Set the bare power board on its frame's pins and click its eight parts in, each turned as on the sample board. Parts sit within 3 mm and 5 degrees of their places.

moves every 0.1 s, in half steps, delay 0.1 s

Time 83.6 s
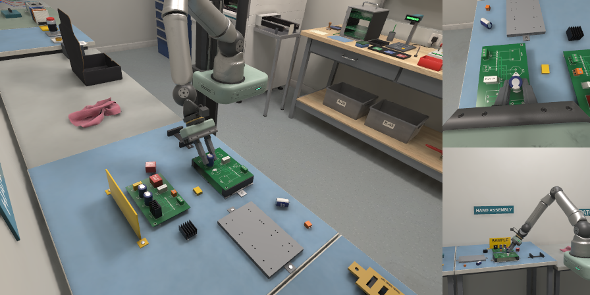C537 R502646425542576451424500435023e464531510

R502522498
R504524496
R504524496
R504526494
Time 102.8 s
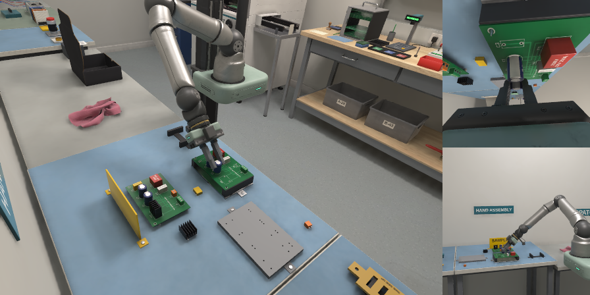C537 R509644417547569445575500566023e448548512

R502536498
R504538496
hold
R502536498
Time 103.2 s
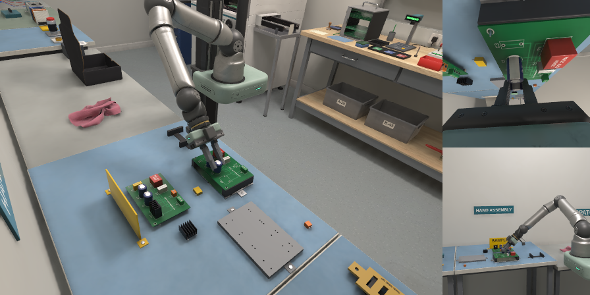C537 R509644417548569445575500566023e447549512

hold
hold
R500520498
R500506500506500504510
R500502500504500504507
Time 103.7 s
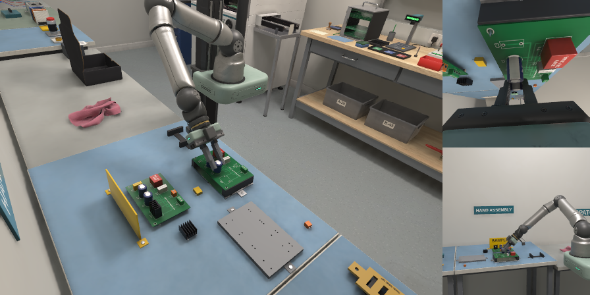C537 R509644417548570446575500566023e448548512

hold
hold
R498498500
R496490504
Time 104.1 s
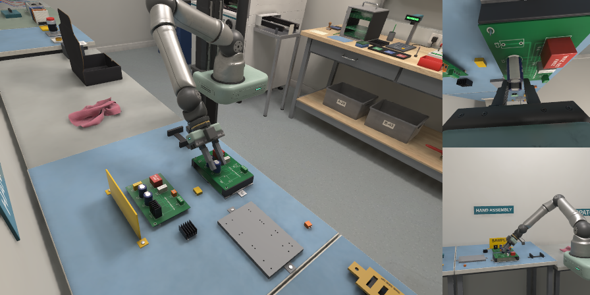C537 R509644417547571447575500566030e449547512

R494480508
R493474510
R490476509
R494486504
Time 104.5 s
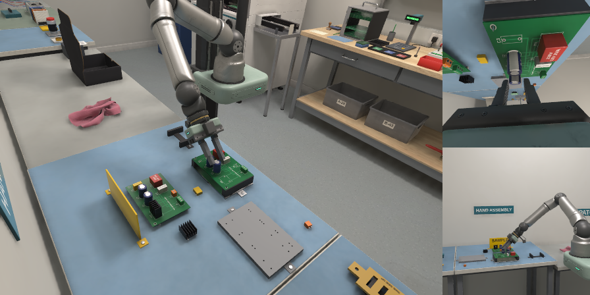C537 R507640419546571447575500566030e449543514

R498496502
hold
hold
hold
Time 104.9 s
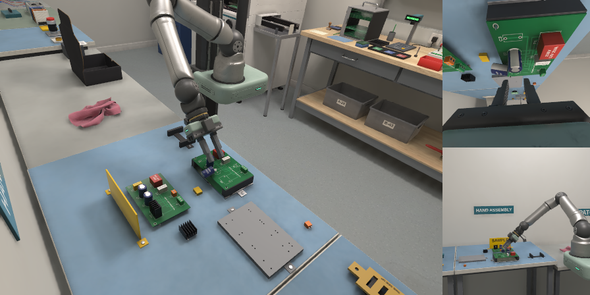C537 R507639419546571447575500566030e449542516

hold
hold
hold
hold
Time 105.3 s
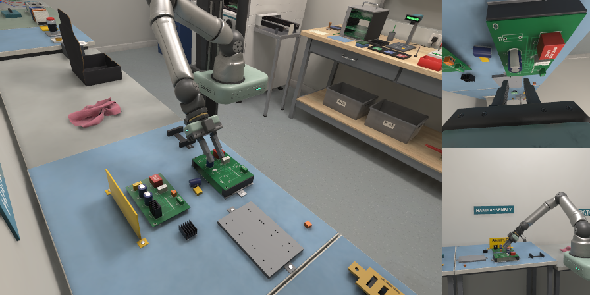C537 R507639419546571447575500566030e449542516

hold
hold
R492482506504504498500
R485466511508512498500
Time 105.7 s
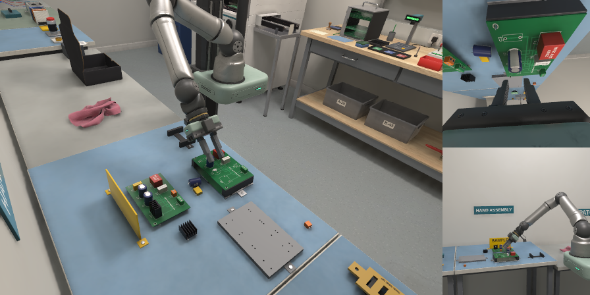C537 R507638419546571447575500566030e449542516

R480476505524536493500
R480498495539558488507
R481510489543570486500
R479512489539572488500
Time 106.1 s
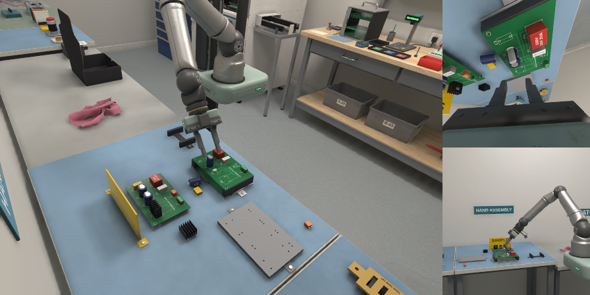C537 R502635419535579450591483537037e460530516

R481512487532568490500
R483514489526564493500
R483516491522564495500
R485518491520562495500
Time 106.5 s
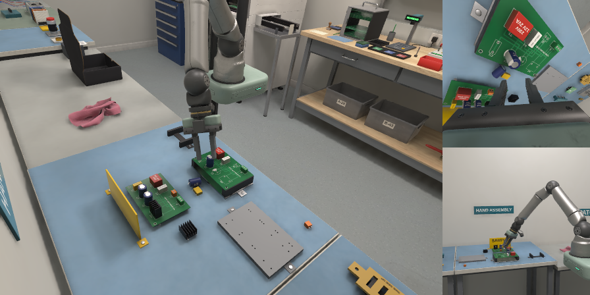C537 R498638417517588456595473482037e483522507

R485520491518562497500
R481524489516566497500
R483530489512572499500
R481538489510572499500
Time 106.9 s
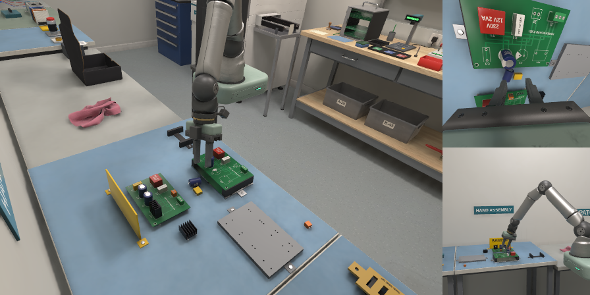C537 R495642415499593464573475436037e505522500

R485544491506560502500
R488546495504544502500
R494528498502522502500
R498510500
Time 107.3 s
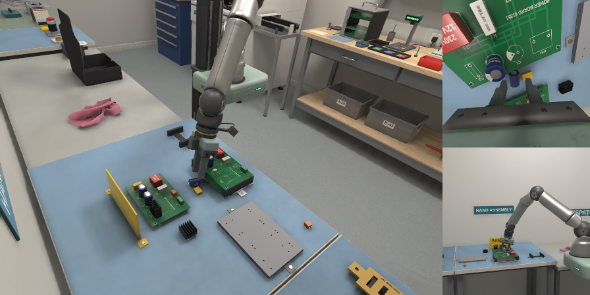C537 R492651413486595471542479411037e523532491

hold
R500502500500500500500
hold
R496512500
R494522498
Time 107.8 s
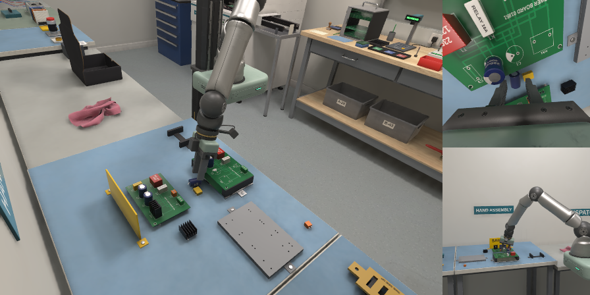C537 R492651413485595471541479411037e524533491

R494524496
R498522496
R500516496
R498508496
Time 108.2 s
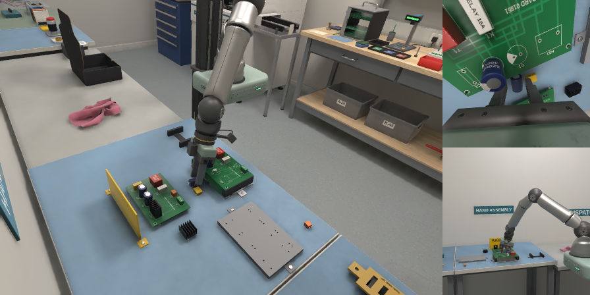C537 R491656412485595471541479411037e523536488

hold
R500500500
R500500500502500500463
hold
